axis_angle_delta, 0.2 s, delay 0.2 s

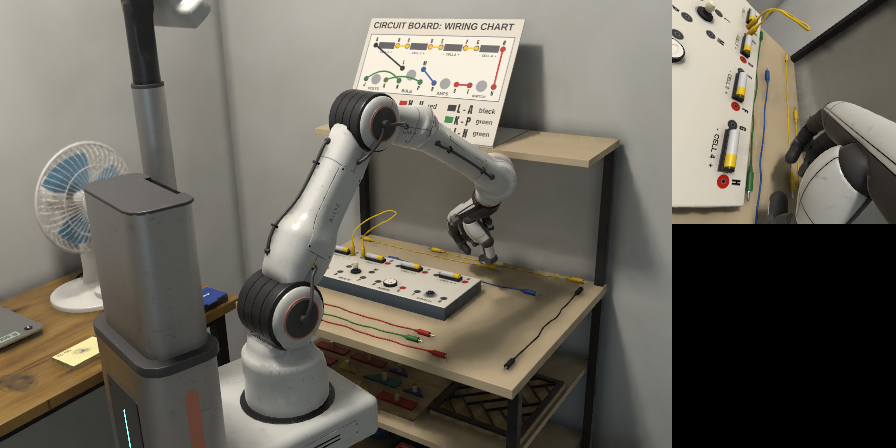R 722 146 820, 30 -6 -95, 21 98 1, 25, tips 24 34 155, 24 99 156, 9 62 105, -14 57 94, -30 55 85. Camera -537 -967 1519, 56 75 -34, 79 -61 -5

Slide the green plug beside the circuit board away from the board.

position: 0.6 0.5 -3.5; rotation: -0.05 -0.46 0.89 13.0; gripper: 2.6; thumb: 0.0 0.0 0.0; index: 0.1 0.1 0.0; middle: 0.0 0.0 0.0; ring: 0.0 0.0 0.0; little: 0.0 0.0 -0.1
